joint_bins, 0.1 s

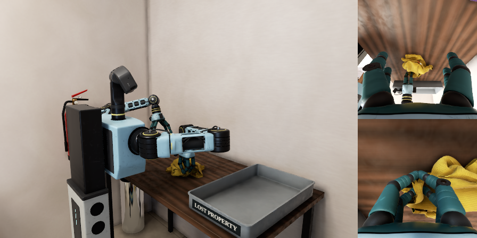R joints 93 37 -96 116 90 -85 -11, 396 -84 44, 0 0 -100, 0 100 0, 0, tips 19 -2 131, 19 7 133, -19 15 131, -19 -3 131. L joints 100 65 -84 104 -67 91 42, 453 229 182, 0 -34 -94, 100 0 0, 112, tips 19 66 131, 19 -66 131, -19 -66 131, -19 66 131. Torso joints 616. Base. Camera -434 -1013 562, 63 75 -18, 77 -64 0

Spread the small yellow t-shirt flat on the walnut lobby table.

131 127 132 127 133 124 127 0 128 128 128 128 128 128 128 128 128 128 128 128 128 128 128 128 128 128 128 255 128 128 128 128 128 128 128 128 128 128 128 128 128 128 128 128
